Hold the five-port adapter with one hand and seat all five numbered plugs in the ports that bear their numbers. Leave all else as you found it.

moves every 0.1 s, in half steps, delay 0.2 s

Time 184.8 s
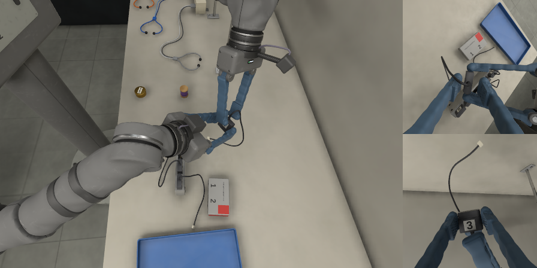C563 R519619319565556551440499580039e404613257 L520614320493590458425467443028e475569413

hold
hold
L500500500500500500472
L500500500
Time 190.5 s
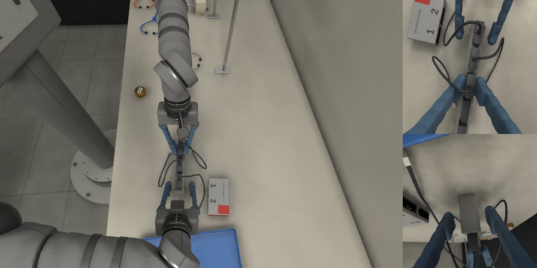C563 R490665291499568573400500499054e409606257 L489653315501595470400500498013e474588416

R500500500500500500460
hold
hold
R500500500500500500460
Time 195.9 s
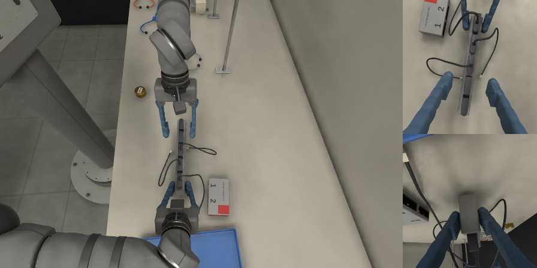C563 R490664291499569573400500499029e409606256 L489641324502595469400502501059e476581427

R472464499520514524500 L485468486504538482540
R465472500522518530500 L484470483505540480521
R462478500522520533500 L484470483505540480500
R460480501524520534500 L484470483505540480500
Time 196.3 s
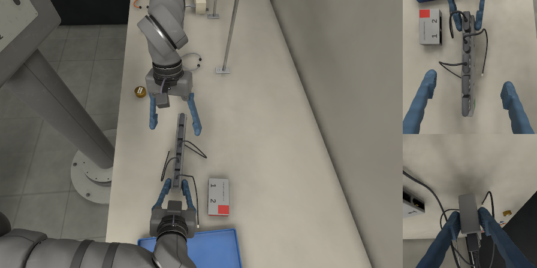C563 R486657291497563578401489505029e407604254 L486633323505596471403512522114e477575426

R461480499524520534500 L484470483503540480500
R461482499523520535500 L484470483503540480500
R461482499523520535500 L484470483504540482500
R461480499526520535500 L483470482505540480500
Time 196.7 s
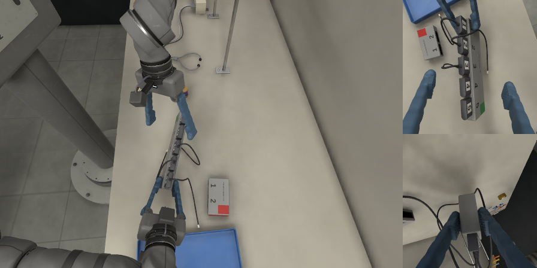C563 R480654291496552585406468515029e402607251 L484628320510595472414523545115e476568423

R461482499526520535500 L484472483504540482500
R461482499524520534500 L486474484504538482500
R461482499523518535500 L490476486502532485500
R462480497524520534500e448528489 L491482488503524488500
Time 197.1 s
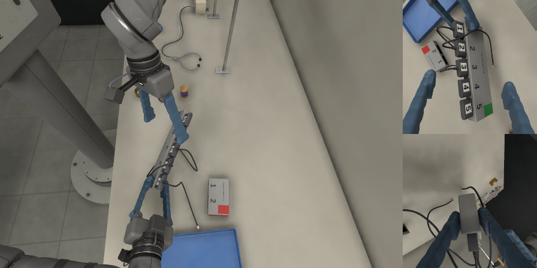C563 R473651291498539592418447521029e395610248 L481623317514595471430530565115e476563420

R463480499524520534500 L493488493502514492500
R462482497524520534500
R461482499524520534500 L498498499
R462482497524520534500
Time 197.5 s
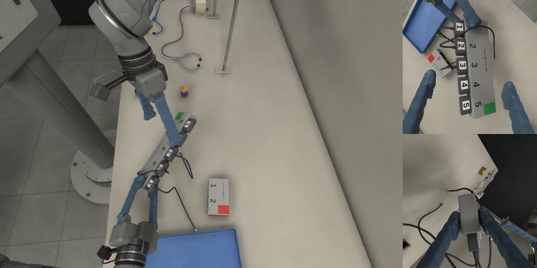C563 R467648291503528596434429522029e386614246 L479620316517594471442534574115e475559418

R463482499524520534500
R466482498523518531500
R469486500519516526500
R477488500516512519500
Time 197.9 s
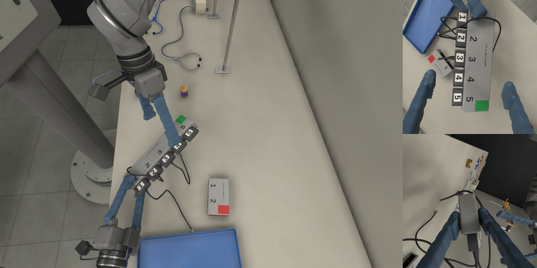C563 R460645290511516598453414519029e375617244 L479620315517594471442534574115e475558418

R484492499512506512500
hold
hold
R500498500501500498500
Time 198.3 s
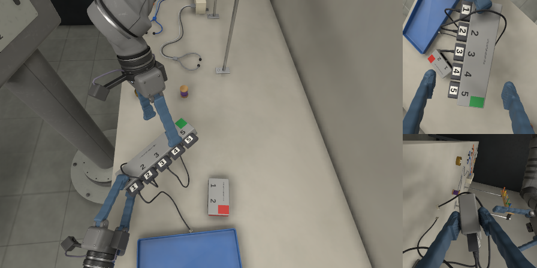C563 R456643290516510598465408515029e366618242 L479620315517594471442534574115e475558418

hold
hold
hold
hold
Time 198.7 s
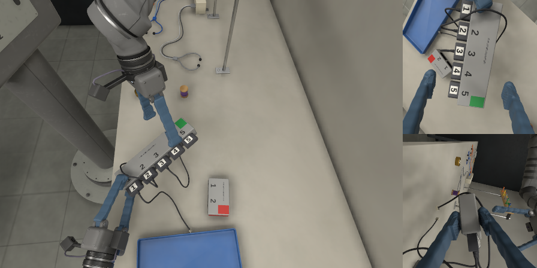C563 R456643290515510598465407515029e366618242 L479620315517594471442534574115e475558418

L500502500
hold
hold
L502516497
L504532493
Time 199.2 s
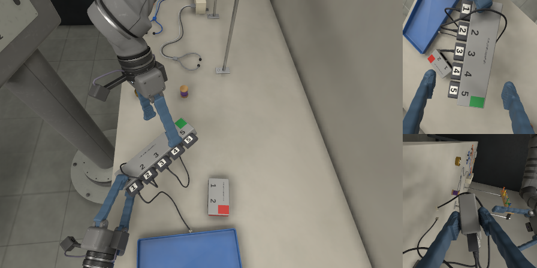C563 R456643290515510598465407515029e366618242 L479620315517594471442534574115e475559418

L507552488499500502500
L510562483
L512564481e501550484
L510560480
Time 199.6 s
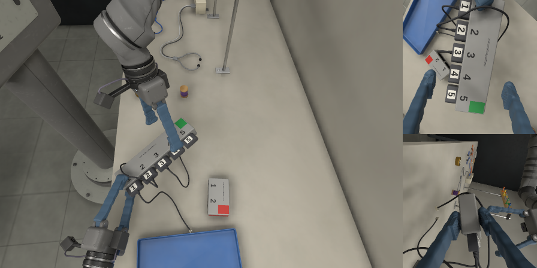C563 R456643290515510598465407515029e366618242 L480624314517594471442533574115e475561417

L509550485
L507538488
L504522493
hold
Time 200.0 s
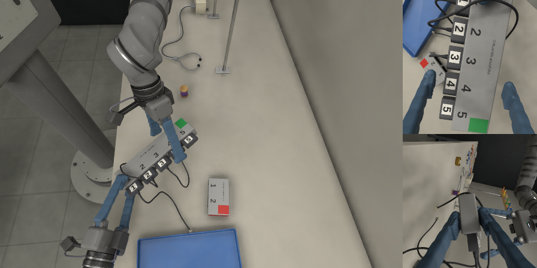C563 R456643290515510598465407515029e366618242 L482636311516594471442533574115e475569414

hold
L500500500500500500460
L500500500500500500460
L500500500500500500460
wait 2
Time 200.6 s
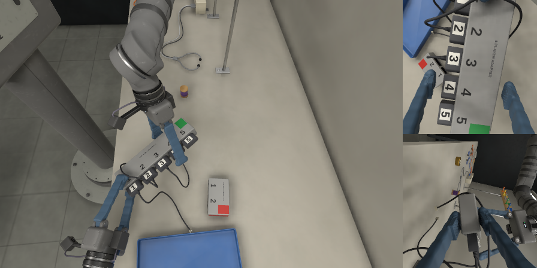C563 R456643290515510598465407515029e366618242 L482638310517594470442533574115e475571413

L500500500500500500460
L500500500500500500460
L500500500500500500460
L500500500500500500460
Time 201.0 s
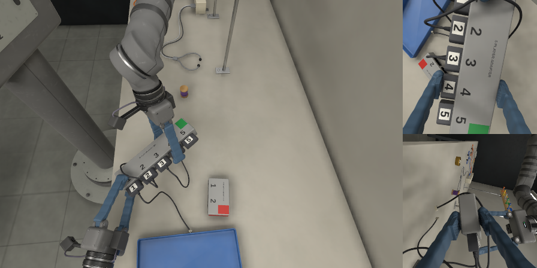C563 R456643290516510598465407515029e366618242 L482638310517594470442534574089e475571413

hold
hold
hold
hold
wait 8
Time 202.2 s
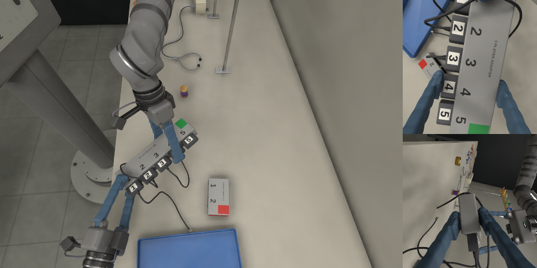C563 R456643290516510598465407515029e366618242 L482638310517594470442534574088e475571413

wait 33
R500500500500500500521
hold
hold
hold
hold
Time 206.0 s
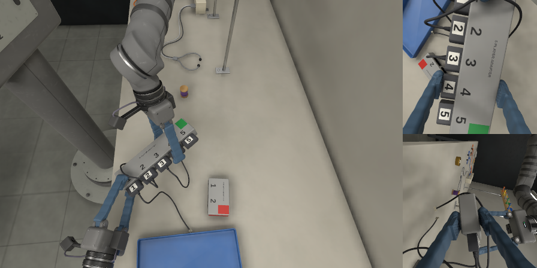C563 R456643290516510598465407515029e366618242 L482638310516594470442534574088e475571413

hold
hold
R497500486
R494498468
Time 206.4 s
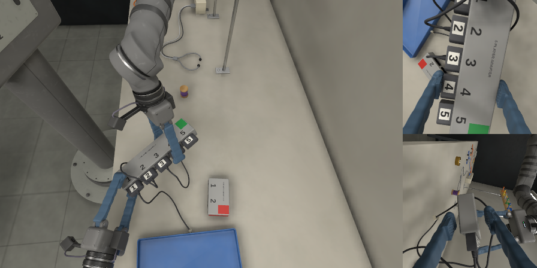C563 R456643290516510598465407515050e366618242 L482638310517594471442533574088e474571413

R489494434
R485490406 L502498501
R481488385 L513496506497494501500
R481488382 L529496513496486502500
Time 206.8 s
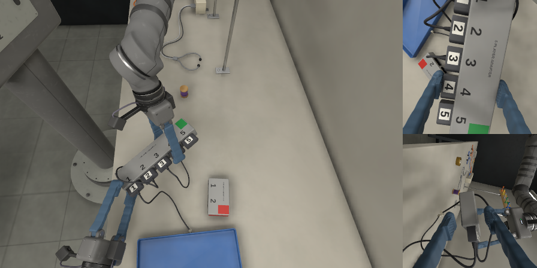C563 R455642283516510598465407515050e366617241 L482638310517594471442533574088e474571413

R484490401 L555494522495476504500
R489492427 L577494531497466505500
R493494458500500500500 L594492539494458506500
L600490543494454506500
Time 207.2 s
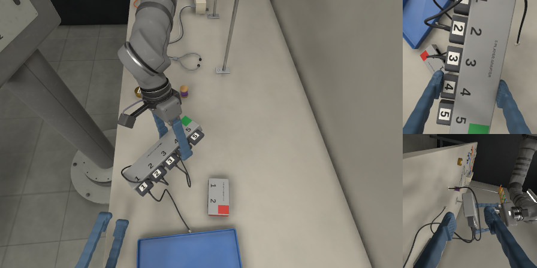C563 R452641264516510598465407515050e371611239 L488637313518594471435534568088e475571415

L600490543493454507500
L602490544494454506500
L602490544494454506500
L602490544494454506500
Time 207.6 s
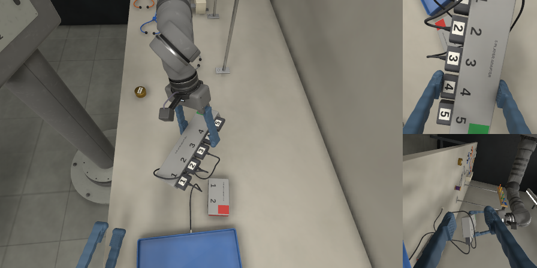C563 R451640261516510598465407515050e373609239 L506636320522594473418533547088e476571419

L603490542492454505500
L603492542492454505500
L602492544492454505500
L602490544494454506500
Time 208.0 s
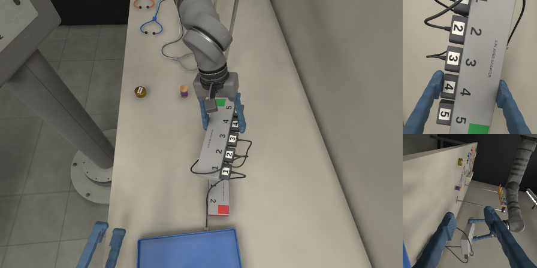C563 R451640261516510598465407515050e373609239 L523635327525594477407530521088e476572420

L602490544494454506500
L599490542494454506500
L582500539494458506500
L557514533493464507500
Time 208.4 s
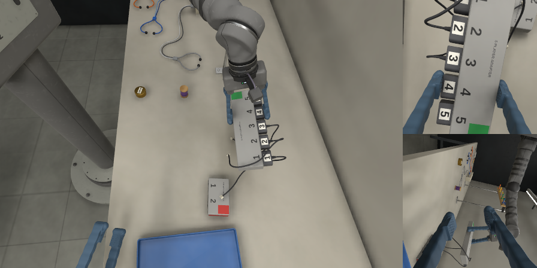C563 R451640261516510598465407515050e373609239 L541634335527594481404526494088e475572417

L512538522493476512500
L473558514494486517500
L437576506494494522500
L422582504493498524500
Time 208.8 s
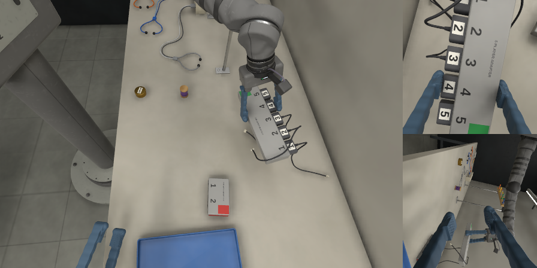C563 R451640261516510598465407515050e373609239 L549638340524595483405519474088e474573411

L421586506493500524500e504560547
L432586507492500521500
L452584510495500516500
L473582516496500510500
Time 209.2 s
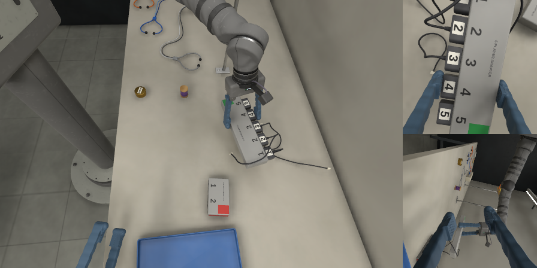C563 R451640261516510598465407515050e373609239 L537652341512597479404506472088e475581418

L491572515
L499562516
L501546510
L501534506
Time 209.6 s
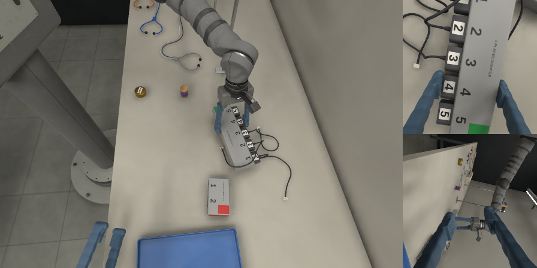C563 R451640261516510598465407515050e373609239 L532665343507597478404500472088e474590421

L501522503
L500512500
hold
hold
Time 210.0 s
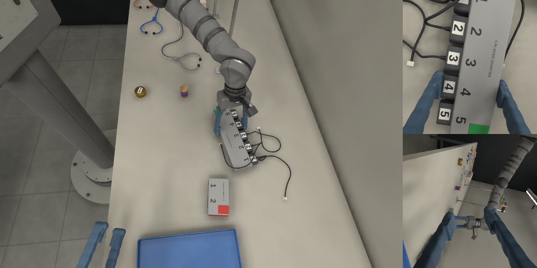C563 R451640261516510598465407515050e373609239 L532672345507597477404500472088e473594421

hold
L500502500
hold
hold
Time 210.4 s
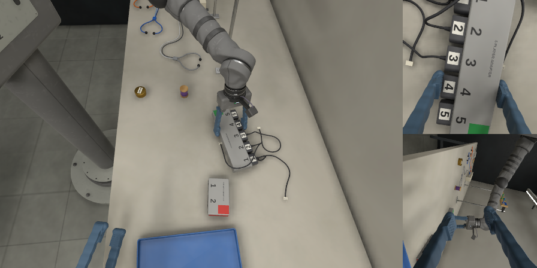C563 R451640261516510598465407515050e373609239 L532672345507597477404500472088e473594421

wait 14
L500502500500500500523
hold
hold
hold
hold
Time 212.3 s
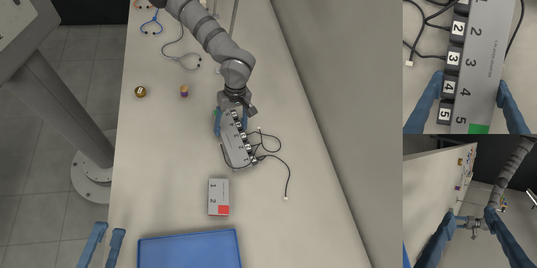C563 R451640261516510598465407515050e373609239 L532672345507597477404500472088e473594421

hold
L500496500
L500488500
L500474500
L497452498
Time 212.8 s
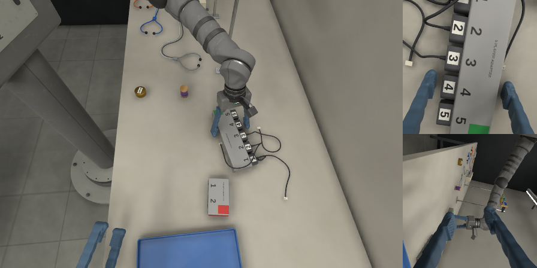C563 R451640261516510598465407515050e373609239 L532672345507597477404500472112e473594421

L490432494
L477420484
L460418473
L448422463
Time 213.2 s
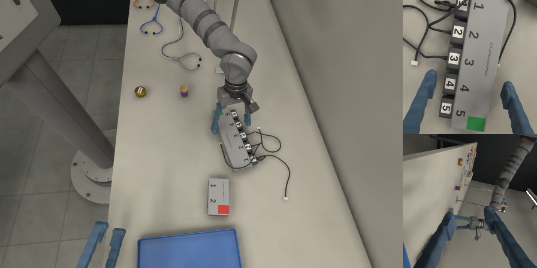C563 R451640261516510598465407515050e373609239 L532665344507597477404500472112e474591423

L443432460
L451450465
L464466475
L480482487
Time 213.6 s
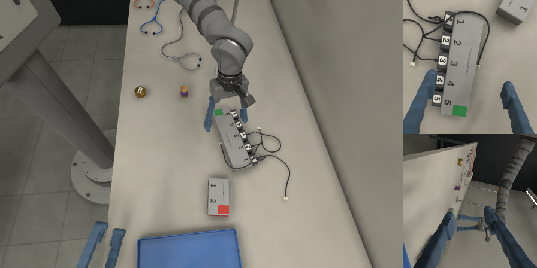C563 R451640261516509598465407515050e373609239 L524652339507597477404500472112e476584425

hold
L497498498
hold
hold
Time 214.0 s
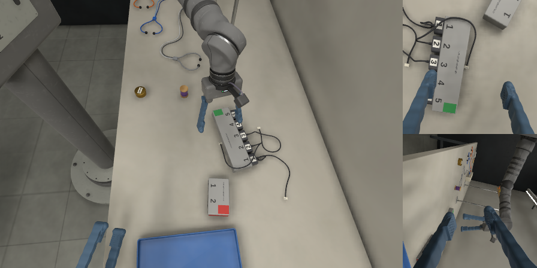C563 R451640261516510598465407515050e373609239 L519647336507597477404500472112e476581424

L502502501
L512512507498500499500
L527528517496500500500
L549550530492500498500
L566566538490502496500
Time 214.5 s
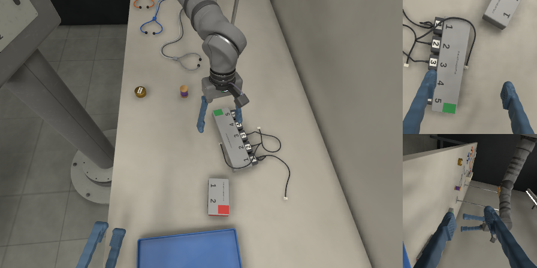C563 R451640261516510598465407515050e373609239 L520648336507597477404500472112e476582424

L563578534490502496500
L552578523490500496500
L532572506
L517564492
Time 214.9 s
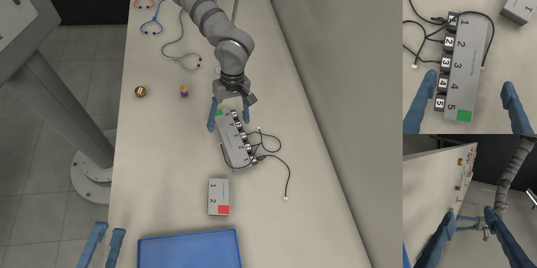C563 R451640261516510598465407515050e373609239 L529658341507596473404500472112e475588426

L508548486
L505534489
L501518494
hold
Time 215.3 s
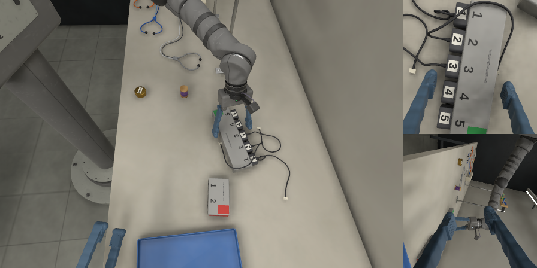C563 R451640261516510598465407515050e373609239 L533669341508595470404499472112e473594423

hold
L500500500500500500460
L500500500500500500460
L500500500500500500460
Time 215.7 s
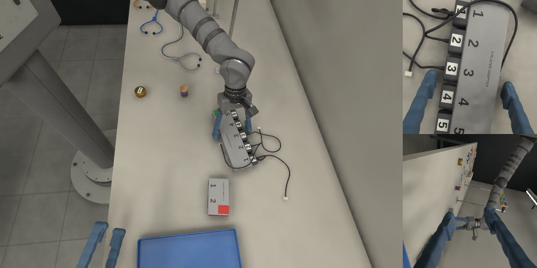C563 R451640261516510598465407515050e373609239 L533672341509595470404500472112e473595421

hold
hold
L502500501500500500460
L500500500500500500460
L500500500500500500460
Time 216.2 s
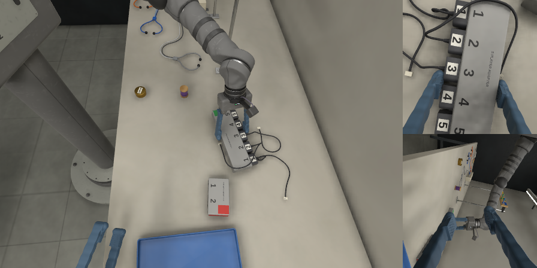C563 R451640261516510598465407515050e373609239 L533671340509595470404500472089e473595421

L500500500500500500460
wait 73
L500500500500500500522
hold
hold
hold
hold
hold
L500496500
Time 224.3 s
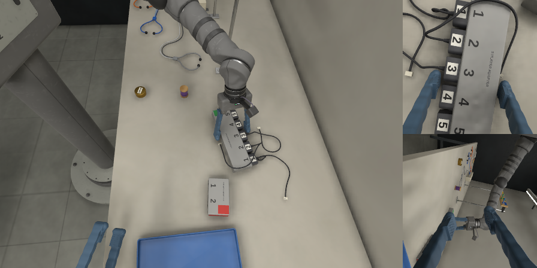C563 R451640261516510598465407515050e373609239 L533672340509595470404500472110e473595421

L500486500
L500472500
L497450498
L488432493e509472515
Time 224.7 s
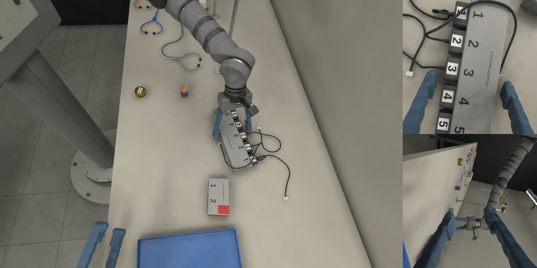C563 R451640261516510598465407515050e373609239 L534670340509595470404500472111e473595421

L475418480
L457418467
L445424456
L440434456
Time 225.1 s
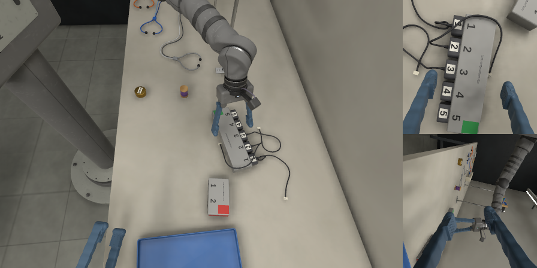C563 R451640261516510598465407515050e373609239 L531659338509595470404500472111e474591424

L450452462
L465468474
L481484486
L493492493
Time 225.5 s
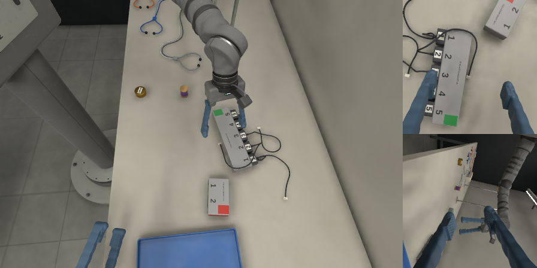C563 R451640261516509598465407515050e373609239 L522648331509595470404501472111e475585424

hold
hold
hold
hold
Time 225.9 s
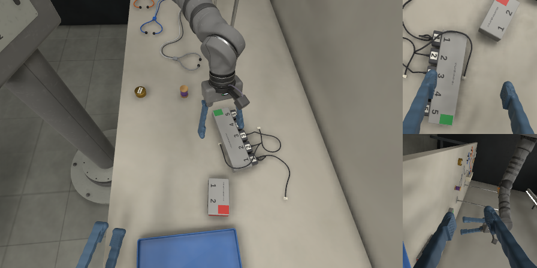C563 R451640261516510598465407515050e373609239 L520647330509595470404500472111e476584423

hold
hold
hold
hold
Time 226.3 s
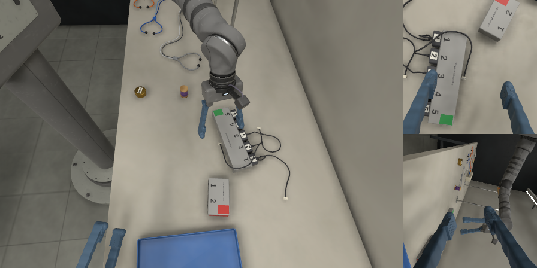C563 R451640261516510598465407515050e373609239 L520646330509595470404500472111e476584423

hold
hold
hold
hold
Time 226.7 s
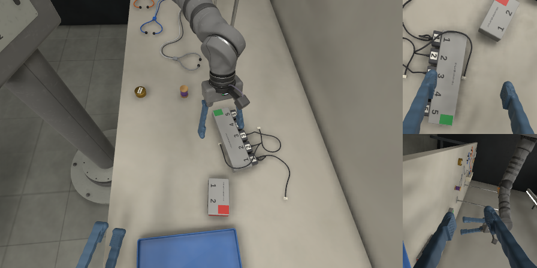C563 R451640261516510598465407515050e373609239 L520646330509595470404500472111e476584423

done
